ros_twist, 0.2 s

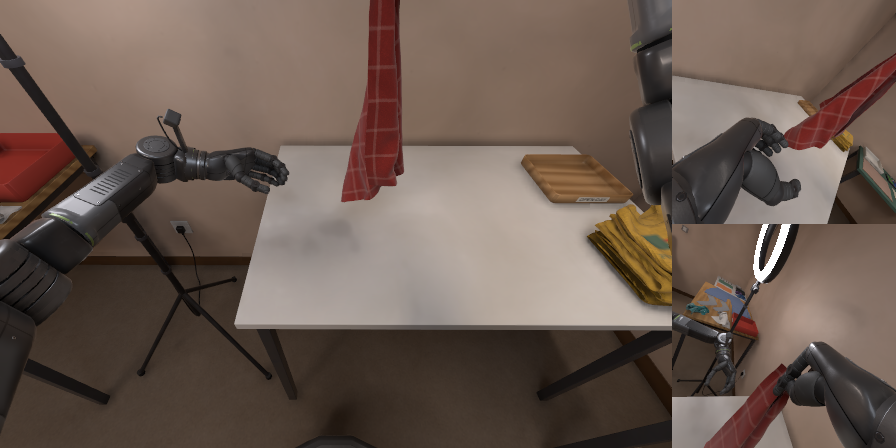R 594 -82 1302, 14 39 -91, 46 79 41, 0, tips 9 59 117, 20 37 120, 5 67 125, -13 52 122, -27 54 109. L 595 131 980, -45 -84 -31, -89 45 7, 50, tips 15 -14 124, 21 -79 125, 4 -79 126, -12 -80 122, -28 -82 109. Base. Head 0 42. Camera 112 1 1349, 69 0 -72, 0 -100 0

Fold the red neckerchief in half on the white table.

right_twist: {linear: {x: 0.000, y: 0.000, z: 0.000}, angular: {x: 0.00, y: 0.00, z: 0.00}}
right_gripper: {position: 0.000}
right_thumb: {thumb_x: 0.000, thumb_y: 0.000, thumb_z: 0.000}
right_index: {index_x: 0.000, index_y: 0.000, index_z: 0.000}
right_middle: {middle_x: 0.000, middle_y: 0.000, middle_z: 0.000}
right_ring: {ring_x: 0.000, ring_y: 0.000, ring_z: 0.000}
right_little: {little_x: 0.000, little_y: 0.000, little_z: 0.000}
left_twist: {linear: {x: 0.000, y: 0.000, z: 0.000}, angular: {x: 0.00, y: 0.00, z: 0.00}}
left_gripper: {position: 0.050}
left_thumb: {thumb_x: 0.000, thumb_y: 0.000, thumb_z: 0.000}
left_index: {index_x: 0.000, index_y: 0.000, index_z: 0.000}
left_middle: {middle_x: 0.000, middle_y: 0.000, middle_z: 0.000}
left_ring: {ring_x: 0.000, ring_y: 0.000, ring_z: 0.000}
left_little: {little_x: 0.000, little_y: 0.000, little_z: 0.000}
cmd_vel: {linear: {x: 0.000, y: 0.000}, angular: {z: 0.00}}
head: {pan: 0.00, tilt: 0.00}
